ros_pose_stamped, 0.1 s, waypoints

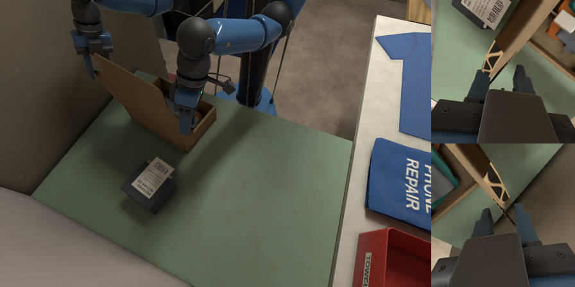R 604 -298 220, 34 -5 -94, 79 -53 31, 36. L 654 48 220, 34 -5 -94, -91 -26 -32, 36. Base. Camera 897 267 702, -41 -23 -88, -44 90 -2
right_pose: {position: {x: 0.6042, y: -0.2976, z: 0.2197}, orientation: {x: 0.864, y: 0.474, z: 0.139, w: 0.103}}
right_gripper: {position: 0.0359}
left_pose: {position: {x: 0.6544, y: 0.0484, z: 0.2197}, orientation: {x: -0.780, y: 0.601, z: -0.151, w: 0.086}}
left_gripper: {position: 0.0364}
base: {forward: 0.0000, left: 0.0000, turn_left: 0.000}

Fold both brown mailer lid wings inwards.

right_pose: {position: {x: 0.5921, y: -0.2926, z: 0.2210}, orientation: {x: 0.893, y: 0.414, z: 0.148, w: 0.095}}
right_gripper: {position: 0.0239}
left_pose: {position: {x: 0.6425, y: 0.0480, z: 0.2211}, orientation: {x: -0.823, y: 0.540, z: -0.159, w: 0.074}}
left_gripper: {position: 0.0244}
base: {forward: -0.0005, left: 0.0001, turn_left: 0.000}
